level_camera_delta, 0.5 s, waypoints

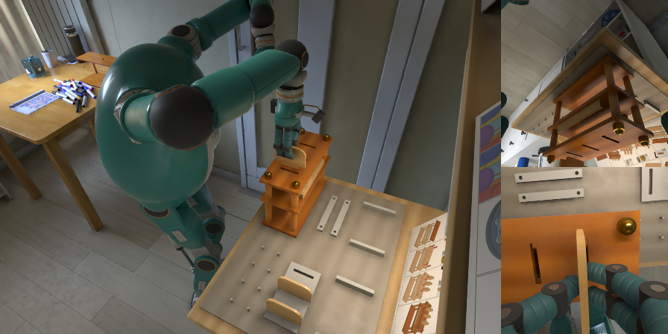R 73 505 629, 2 100 -5, -50 -4 -86, 0, tips 0 -10 144, 12 7 146, -12 7 146. L 43 503 900, 10 87 -49, 99 -3 15, 126, tips 0 75 145, 12 -74 146, -12 -74 147. Base. Camera 753, -3 66 75, 100 5 0

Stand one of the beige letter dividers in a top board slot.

R499508494499498500500t500526484i500480489m500479489 L499500500t500500500i500500500m500500500 B500500500
